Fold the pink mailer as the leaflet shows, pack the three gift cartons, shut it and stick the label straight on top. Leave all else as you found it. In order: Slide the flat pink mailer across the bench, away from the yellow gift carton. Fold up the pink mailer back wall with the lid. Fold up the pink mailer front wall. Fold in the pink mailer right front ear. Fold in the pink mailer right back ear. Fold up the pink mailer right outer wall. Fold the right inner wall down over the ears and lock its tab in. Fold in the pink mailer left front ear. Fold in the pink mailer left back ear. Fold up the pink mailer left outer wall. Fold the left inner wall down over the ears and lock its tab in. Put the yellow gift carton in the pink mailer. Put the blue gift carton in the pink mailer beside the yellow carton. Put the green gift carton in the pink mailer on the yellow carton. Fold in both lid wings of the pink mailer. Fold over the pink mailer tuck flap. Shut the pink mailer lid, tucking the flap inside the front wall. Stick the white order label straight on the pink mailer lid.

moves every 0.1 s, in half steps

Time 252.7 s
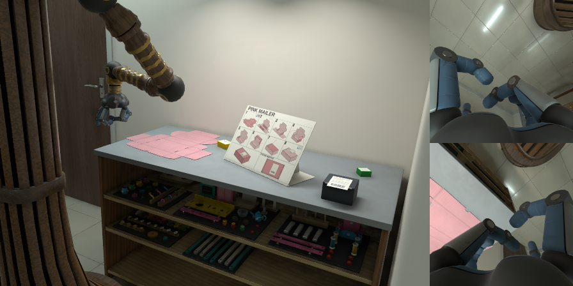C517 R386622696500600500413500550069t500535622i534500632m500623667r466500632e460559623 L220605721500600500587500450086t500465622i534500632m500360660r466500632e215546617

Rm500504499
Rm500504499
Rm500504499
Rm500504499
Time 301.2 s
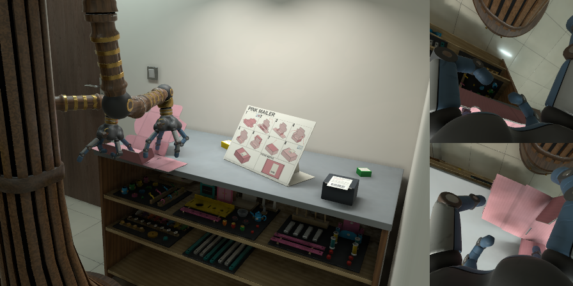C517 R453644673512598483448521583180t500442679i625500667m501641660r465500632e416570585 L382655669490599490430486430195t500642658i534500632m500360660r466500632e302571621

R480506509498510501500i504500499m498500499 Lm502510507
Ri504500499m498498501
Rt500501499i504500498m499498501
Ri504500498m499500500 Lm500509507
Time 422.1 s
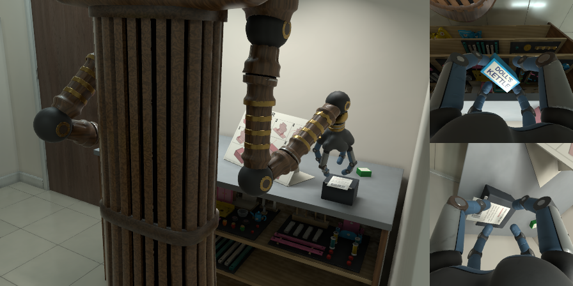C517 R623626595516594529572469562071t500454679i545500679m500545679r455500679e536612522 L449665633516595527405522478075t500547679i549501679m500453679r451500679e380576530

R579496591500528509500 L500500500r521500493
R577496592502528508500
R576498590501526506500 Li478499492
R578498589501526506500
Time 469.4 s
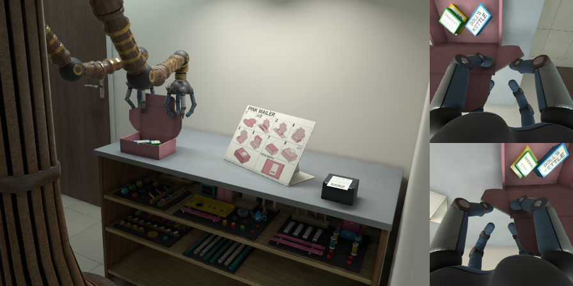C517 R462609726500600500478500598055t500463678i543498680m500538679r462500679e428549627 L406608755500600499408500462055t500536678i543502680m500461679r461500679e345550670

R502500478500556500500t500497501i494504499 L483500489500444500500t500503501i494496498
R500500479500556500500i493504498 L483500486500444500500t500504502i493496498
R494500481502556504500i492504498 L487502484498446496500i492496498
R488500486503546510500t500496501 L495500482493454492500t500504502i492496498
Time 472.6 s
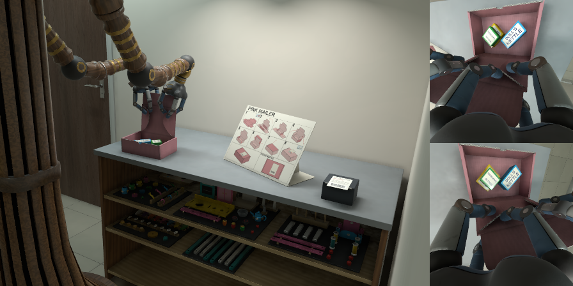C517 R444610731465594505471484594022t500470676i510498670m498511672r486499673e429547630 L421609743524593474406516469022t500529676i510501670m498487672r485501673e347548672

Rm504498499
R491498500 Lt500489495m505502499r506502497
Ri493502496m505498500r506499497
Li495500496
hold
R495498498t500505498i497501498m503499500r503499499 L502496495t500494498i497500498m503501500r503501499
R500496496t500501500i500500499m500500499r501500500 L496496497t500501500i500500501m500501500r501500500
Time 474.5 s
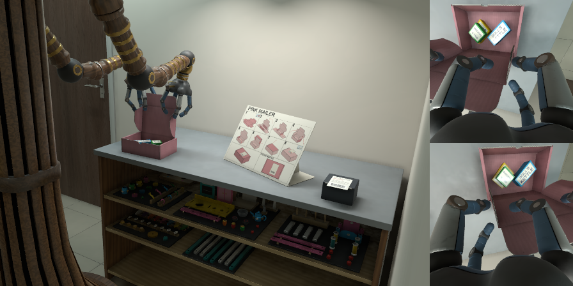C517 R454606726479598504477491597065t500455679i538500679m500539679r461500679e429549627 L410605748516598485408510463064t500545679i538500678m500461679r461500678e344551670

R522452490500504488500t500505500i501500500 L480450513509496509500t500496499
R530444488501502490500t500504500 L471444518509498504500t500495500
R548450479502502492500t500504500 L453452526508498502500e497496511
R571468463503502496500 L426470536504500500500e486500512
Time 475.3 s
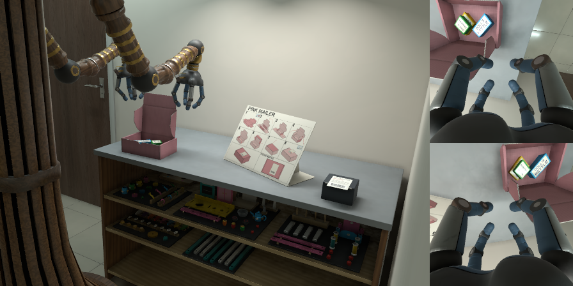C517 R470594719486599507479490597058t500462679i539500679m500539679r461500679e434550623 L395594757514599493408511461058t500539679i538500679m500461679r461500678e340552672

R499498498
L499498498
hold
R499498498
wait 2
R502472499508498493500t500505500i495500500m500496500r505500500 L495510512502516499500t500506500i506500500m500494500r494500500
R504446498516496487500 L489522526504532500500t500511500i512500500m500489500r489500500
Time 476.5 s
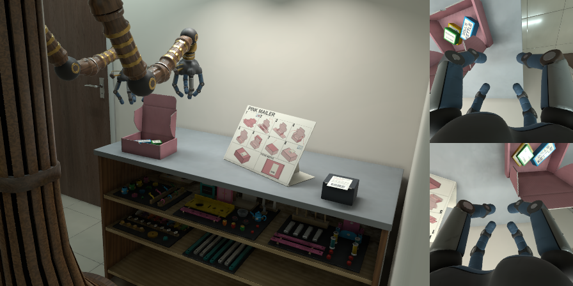C517 R472579720500597523472478593044t500469679i532500679m500533679r468500679e431554618 L393600766513599493401513495100t500560679i559500679m500441679r441500679e338549678

R466466514511498487500t500505500i495500500m500495500r506500500 L491528525508538498500t500518500i519500500m500481500r481500500
R456480519507498492500t500505500i495500500m500495500r505500500 L496532523507538496500t500518500i519500500m500481500r481500500
R449492519503498496500t500505500i495500500m500495500r506500500 L502536517507538496500t500513500i514500500m500486500r486500500
R449498519501500497500t500505500i495500500m500495500r506500500 L507540510507536496500
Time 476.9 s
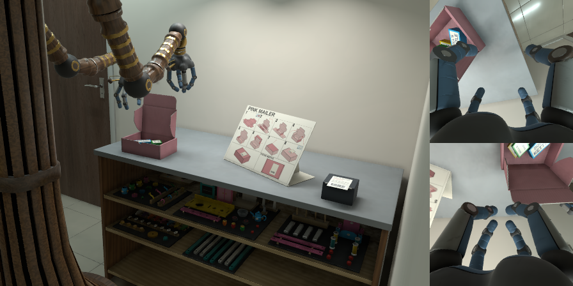C517 R463574724507595529469474591033t500475679i526500679m500528679r474500679e427556617 L392608772513599493405515526143t500582679i581500679m500419679r419500679e336547683

R451502518501500497500t500505500i495500500m500495500r506500500 L513544502507534496500
R450500516501500497500t500505500i495500500m500495500r506500500 L518546495507532496500
R450500516501500497500t500505500i494500500m500495500r506500500 L522546490509530495500
R448500517501500497500t500505500i494500500m500495500r506500500 L523546488509528495500
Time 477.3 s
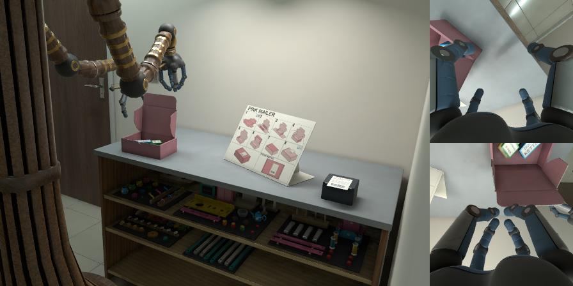C517 R452574729509595529468475592021t500481679i521500679m500522679r481500680e423556618 L396619772515599494415516550149t500584679i584500679m500416679r416500679e336547683

R449500519501500497500t500505500i494500500m500495500r506500499 L522544486507526496500
R449498519501500497500t500505500i494500500m500494500r507500499 L522544486507524496500
R451500518501500497500t500505500i494500500m500494500r506500500 L525544487507524496500
R450500516503500496500t500505500i494500500m500494500r505500500 L522544486507524496500
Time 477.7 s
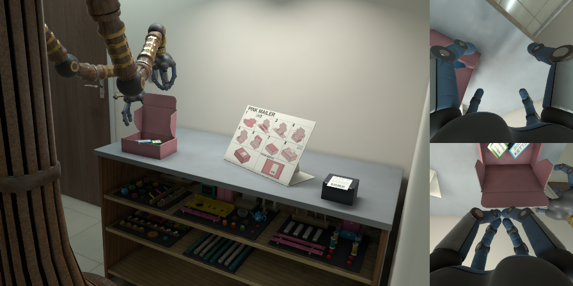C517 R441574734511595529468476592010t500487679i514500680m500516679r487500679e420555621 L402629769516599496427515567149t500584679i584500679m500416679r416500679e336547683

R450500516t500506499i493500499m500494499r506500499 L518542488505520497500
R451500518501500497500t500506499i493500499m500494499r506500499 L512540489505516497500
R451498518m500493499 L506534490503510496500
R451498518501500497500m500493499 L501532490501506497500
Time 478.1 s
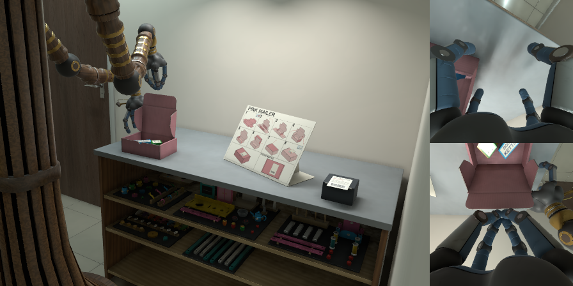C517 R430575739514594530468476591005t500489681i512500681m500513681r489501681e416554623 L405639767518598496437514576149t500584679i584500679m500416679r416500679e337547683

R452502517501500497500t500506496i491500495m500493496r509499495 L501528493502502499500
R457504517501498497500t500508496i490500495m500492495r510499495 L498526492
R474510512i490500495 L497526490
R490514507502500499500m500492496r509500495 L497524490
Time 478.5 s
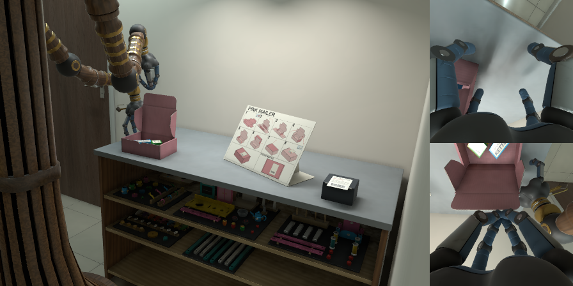C517 R421576743516594530467477591003t500490681i511501681m500512680r489501681e414553626 L404646766518598496438514577149t500584679i584500679m500416679r416500679e338546684

R499510503 L499514494
Rt500507496 Lm500499500
Rt500506496i491500495
Rr508500495
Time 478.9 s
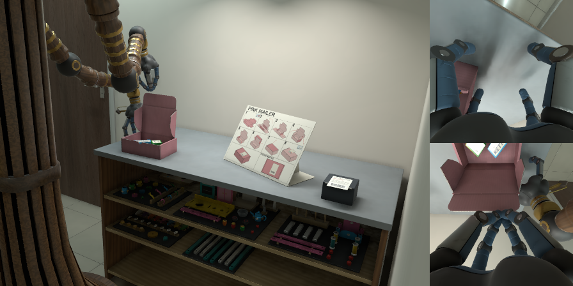C517 R421578744516594530467476591003t500490680i511501681m500513681r490501681e413553626 L404648766518598496438514577149t500584679i584500679m500416679r416500679e338546684

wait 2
Rm501492496
Ri492501496r508501496 L502496495
Rt500505497
Rm501493496
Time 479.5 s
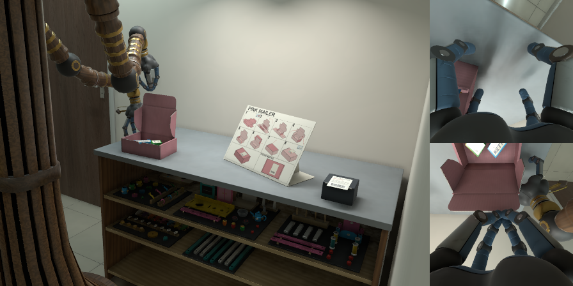C517 R421578744516594530467476591003t500490680i511501681m500513681r489501680e413553626 L405648765518598496438514577149t500584679i584500679m500416679r416500679e338546684

Ri492501495
hold
R500506500m500493496r507501496 L497496495
R503518505 L491496487m500499499
R504522507i493501496 L490498485
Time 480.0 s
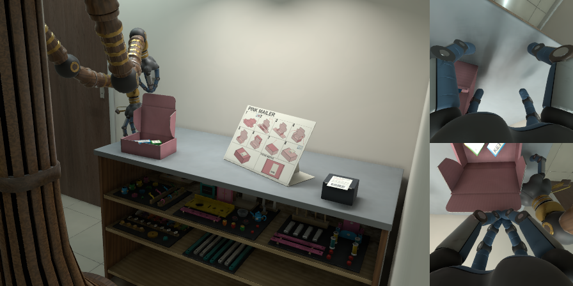C517 R421581745516594530467476591003t500490680i511501680m500513680r489502680e413553626 L403648764518598497437514577149t500584679i584500679m500415679r416500679e337547682

R503518505m500493496r507501496 L494498489
R499514494502500499500t500504497i493501496
R492512477505500497500
R486510466508500498500i494500497m500493496r507501496
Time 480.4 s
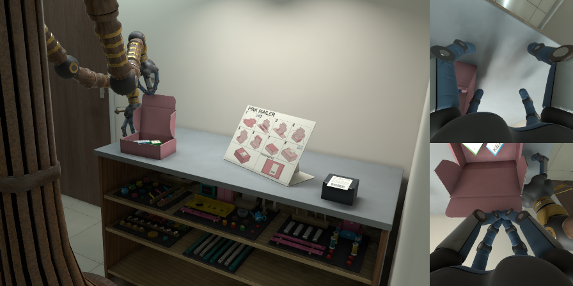C517 R420583743517593533467474591004t500490679i511502680m500513680r489502680e413555623 L403648764518598496437514577150t500584679i584500679m500415678r416500679e336548681

R484504463508500498500
R482508462509498495500
R483514464514498492500m500493496r507500497 Lm500501501
R483522464518500490500
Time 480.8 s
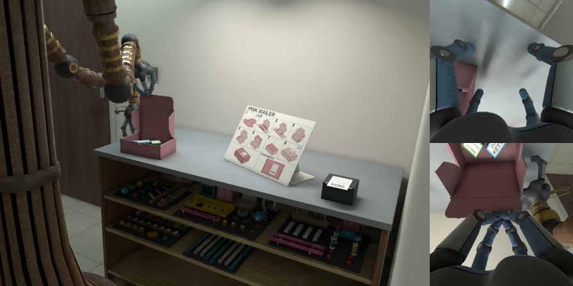C517 R417584736521588542465466587004t500490679i511502680m499514680r489503680e410561612 L403648763518598496438514577150t500584679i584500679m500415679r416500679e336548681

R484530466518500490500m501493496
R485540467519500489500r506499496
R484550470519500489500t500503498i494501497m502493496r507498497
R485558472519500489500
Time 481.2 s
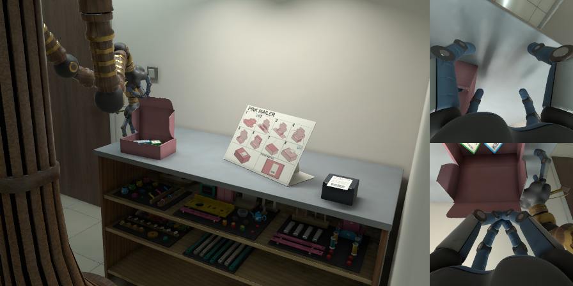C517 R414588730529578556462455581004t500491678i510503680m499514680r488503680e407567595 L403647763518598497438514577149t500584679i584500679m500416679r416500679e336548682

R488560477519500489500
R489546481524500489500
R489540479526498488500i495500497m501495497
R489538481526498486500m500495497r506499497
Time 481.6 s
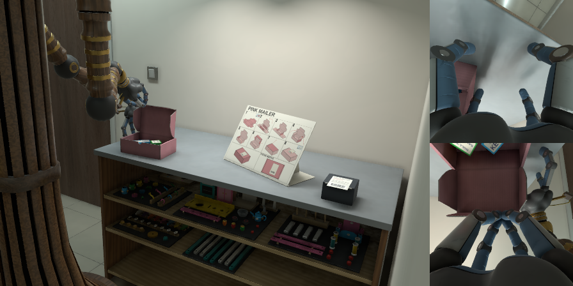C517 R413597727535563569457445572004t500490678i510503680m500513679r489502680e403570578 L403648764518598496438514577149t500584679i584500679m500416679r416500679e336548682

R492540486527500487500i495499497
R495544491529500486500t500503498i495499497
R500544496534500484500m500496497
R502540499534500484500 Lm501499499
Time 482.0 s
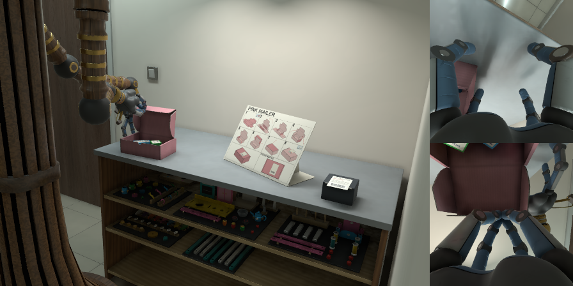C517 R412605726542541581450436558005t500490678i511502680m500514679r489503680e401571567 L403648764518598496437514577149t500584679i584500679m500416679r416500679e336548682

R501536502531498485500t500503498i495500497
R501532502529498486500m499495498r506498497
R500522500519500489500
R499498498498500501500
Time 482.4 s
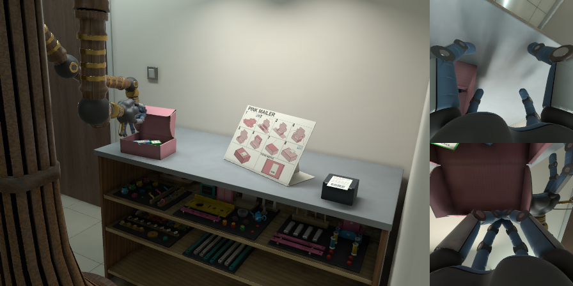C517 R413609727544524586444432547005t500490678i511502679m500514679r489502680e401571565 L403648764518598496437514577149t500585679i584500679m500416679r416500679e336548682

R499478498481500511500 Lm500499500
R501470497473500513500
R502466499471500514500
R501456502466500516500t500499500i501500500m500501500r498499499
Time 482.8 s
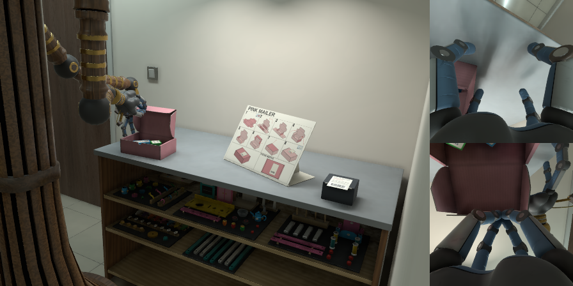C517 R413603726541545579451437561005t500490678i511502679m500514679r489502680e401571566 L403648764518598496437514577149t500585679i584500679m500415679r416500679e336548682

R503448505462500518500
R504444511462500518500r498499499
R505444513465498519500i503500500r497499500
R505442513470498516500i504500500r498499500
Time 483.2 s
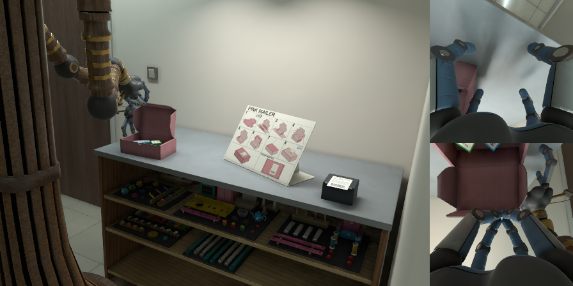C517 R413592728532569565459449575007t500488678i513502680m500515679r486501680e404570580 L403648764518598496438514577150t500585679i584500679m500415679r416500679e336548682

R503444510474500512500m500499500
R497446495481500508500t500501497i494499495m500495496r508499495
R494452485489500506500t500509492i480499487m500483488r520499487
R495474487495500503500t500516488i471499480m500474481r529499480
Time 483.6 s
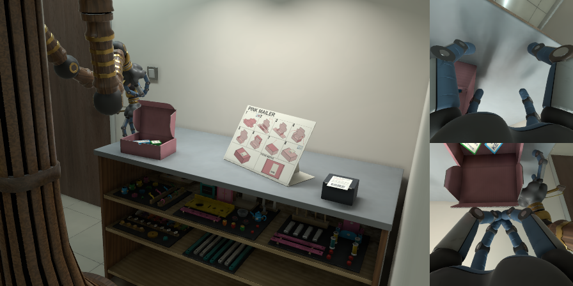C517 R413582727528578557461455581001t500490675i511500676m500511676r489500677e406568591 L403648764518598496438514577150t500585679i584500679m500415679r416500679e336548681

Rt500513492i477500486m500481487r522500485
Rt500506497i487500493m500490494r513500493
Rt500499500i497499498m500499499r503501498
Rt500497501i500499500m500503501r500501500
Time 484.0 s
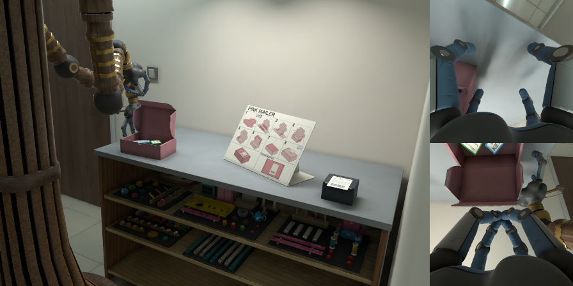C517 R413582727528578556461456581003t500489676i511500677m500512676r489500677e406568592 L403648764518598496438514577150t500585679i584500679m500415679r416500679e336548681

Ri500499500r500501500
hold
hold
hold
hold
Ri498499499m499499500r502501499
hold
Rt500501500
Ri497499499
Rm499498500r503501499
hold
hold
Rm499498499
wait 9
Ri497499499
hold
hold
hold
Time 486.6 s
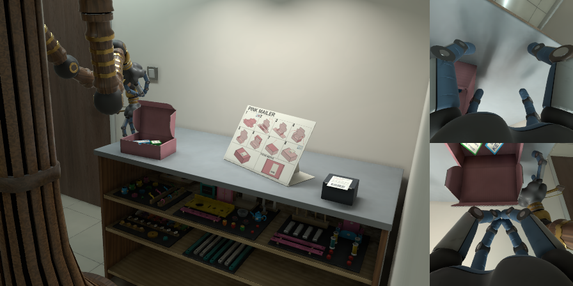C517 R413582727528578556461456581006t500487677i512499678m500513677r488501678e406568592 L403648764518598496438514577150t500585679i584500679m500415679r416500679e336548681

hold
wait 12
R509496516489500504500 L497498495500498500500
R516494534480498509500t500497500i501499499m499502500r498501499 L493498490500496500500
R519494544476498511500t500486502i514499501m499514501r486501501 L493500490500496500500
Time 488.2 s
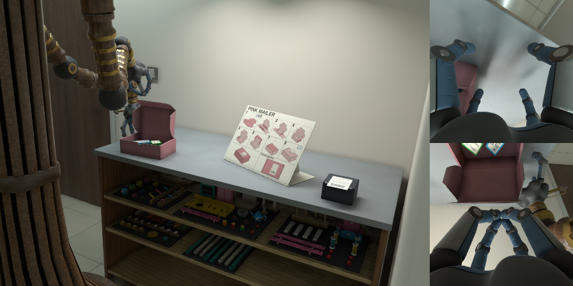C517 R415582732524584548463462585009t500486677i512499678m500514677r487501678e408565600 L402648763518598497436514576150t500585679i584500679m500415679r416500679e335549680

R518496542474498512500t500475503i526499502m499521501r480501500 L492500489500496500500
R519492540474498512500t500480500i525500501m499523501r475500501 L492498489
R520492537477496512500t500486500m500516501r483499501 L492498489500498500500
R518494538477496512500t500495499e512450585 L495496491
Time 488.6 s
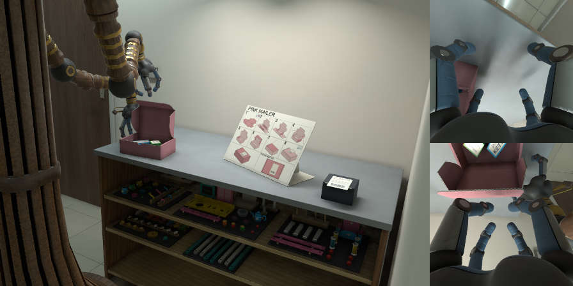C517 R419582741515594532464476590055t500462679i537498679m499537678r463501679e412557619 L400648761518598497434514574150t500585679i584500679m500415679r416500679e334552678

R517496536477498512500
R511506528481498511500i501501500m501501500 L501498497502500499500
R510518518486498508500i500501500m501500500
R504524503t500501500i499501500m501499500r500499500
